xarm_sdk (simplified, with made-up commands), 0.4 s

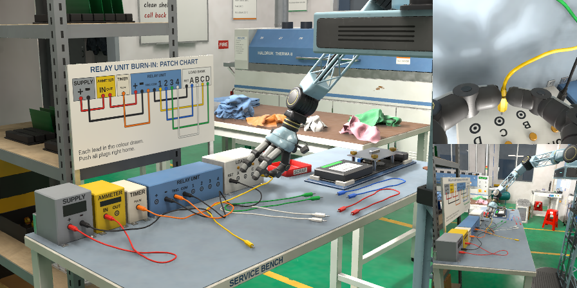R 768 -193 54, 20 37 -91, -12 93 35, 4, tips 0 -16 158, 30 95 176, 0 11 161, -30 95 176. Base. Camera -629 1091 571, 78 -59 -21, -61 -79 -1
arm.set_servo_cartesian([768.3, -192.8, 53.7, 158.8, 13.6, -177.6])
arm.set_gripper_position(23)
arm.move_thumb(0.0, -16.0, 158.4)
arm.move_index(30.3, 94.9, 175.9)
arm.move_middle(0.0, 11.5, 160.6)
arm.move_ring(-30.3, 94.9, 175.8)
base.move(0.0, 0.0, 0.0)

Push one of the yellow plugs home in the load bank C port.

arm.set_servo_cartesian([773.6, -193.2, 50.5, 158.8, 14.0, -177.8])
arm.set_gripper_position(0)
arm.move_thumb(0.0, -10.0, 154.4)
arm.move_index(30.3, 93.9, 177.0)
arm.move_middle(0.0, 2.5, 155.6)
arm.move_ring(-30.3, 92.9, 176.8)
